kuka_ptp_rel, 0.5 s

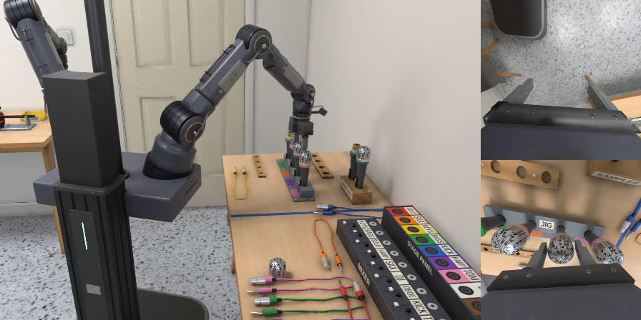R joints 29 34 -15 83 -9 51 -161, 421 -528 146, 0 0 -100, -82 -57 0, 55. L joints 24 3 -5 105 -19 63 -22, 337 427 288, 0 0 -100, 0 100 0, 110. Torso joints 536. Base. Camera -1109 -692 734, 89 23 -38, 25 -97 0

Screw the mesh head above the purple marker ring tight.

R: PTP_REL {A1 0.38, A2 -0.03, A3 0.31, A4 0.03, A5 0.32, A6 -0.19, A7 -0.73}
R: GRIP(32.3)
